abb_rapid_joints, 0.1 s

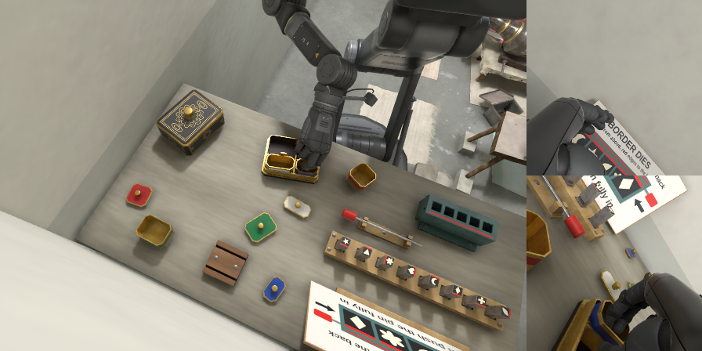R joints -18 33 -15 129 -12 -63 30, 348 -273 842, 21 -25 -95, 98 5 20, 14, tips 15 32 125, 23 60 126, 7 61 126, -10 41 61, -22 41 54. L joints 9 27 12 105 92 -47 34, 502 244 1105, 27 -96 1, -96 -27 -4, 96, tips 15 12 123, 21 -106 124, 4 -106 125, -13 -107 122, -28 -104 102. Torso joints 367. Base. Camera 735 -352 1580, -40 -3 -91, -14 99 3
T_ROB_R: MoveAbsJ [-17.6,32.6,-15.4,128.8,-11.8,-63.3,30.4], vmax, fine, tool0;
T_ROB_R: g_MoveTo 14.2;
T_ROB_R: Set_thumb [14.7,31.8,124.5];
T_ROB_R: Set_index [23.0,60.5,125.7];
T_ROB_R: Set_middle [6.5,61.5,125.6];
T_ROB_R: Set_ring [-9.8,41.1,61.0];
T_ROB_R: Set_little [-22.0,40.8,54.1];
T_ROB_L: MoveAbsJ [8.6,26.6,11.9,104.5,92.3,-46.8,34.1], vmax, fine, tool0;
T_ROB_L: g_MoveTo 96.0;
T_ROB_L: Set_thumb [15.0,12.0,123.1];
T_ROB_L: Set_index [21.1,-105.6,124.2];
T_ROB_L: Set_middle [4.0,-106.2,125.3];
T_ROB_L: Set_ring [-12.6,-106.9,121.5];
T_ROB_L: Set_little [-28.1,-104.4,102.2];
Set_torso [366.8];
Set_base [0.0,0.0,0.0];

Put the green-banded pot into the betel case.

T_ROB_R: MoveAbsJ [-17.2,33.2,-14.8,130.1,-10.5,-64.7,29.9], vmax, fine, tool0;
T_ROB_R: g_MoveTo 13.4;
T_ROB_R: Set_thumb [15.2,32.1,124.5];
T_ROB_R: Set_index [23.9,60.5,125.7];
T_ROB_R: Set_middle [6.5,61.2,125.2];
T_ROB_R: Set_ring [-9.8,40.8,62.7];
T_ROB_R: Set_little [-21.0,38.7,57.5];
